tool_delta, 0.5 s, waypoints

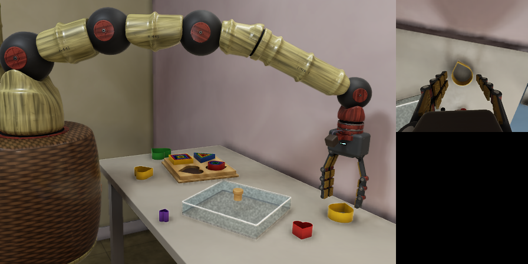R 397 383 942, 0 100 0, 65 0 -76, 77. Base. Camera 446, 0 22 98, 100 -2 0

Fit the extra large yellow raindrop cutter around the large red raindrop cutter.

R499501527 B500500500
